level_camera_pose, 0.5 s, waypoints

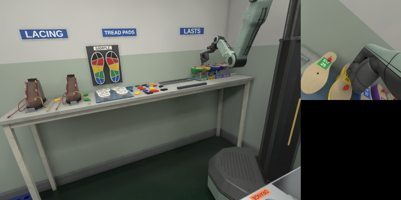R 521 146 1538, -7 98 17, -38 -19 90, 0, tips 27 53 97, 23 57 149, 8 52 90, -13 49 80. Base. Camera 1111, -2 31 95, 100 7 0
R630536635493598517462481590000t500500500i500500500m500500500r500500500 B500500500

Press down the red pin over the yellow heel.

R635538636483597516466479592000t500501500i500500501
